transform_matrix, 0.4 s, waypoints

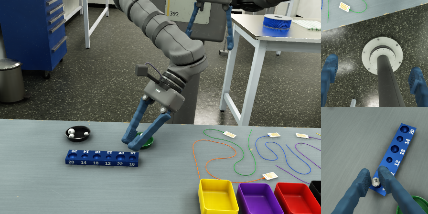R 734 -10 65, 50 -41 -76, -64 -77 0, 13. L 399 118 245, 0 0 -100, -13 -99 0, 124. Camera 1300 179 480, -86 -19 -47, -24 97 6
right matrix: 0.589 -0.638 0.496 0.734 -0.489 -0.770 -0.411 -0.010 0.644 -0.001 -0.765 0.065; gripper: 0.013
left matrix: 0.992 -0.127 0.000 0.399 -0.127 -0.992 0.000 0.118 0.000 0.000 -1.000 0.245; gripper: 0.124

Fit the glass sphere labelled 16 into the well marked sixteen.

right matrix: 0.588 -0.639 0.496 0.734 -0.490 -0.769 -0.410 -0.011 0.644 -0.002 -0.765 0.052; gripper: 0.010
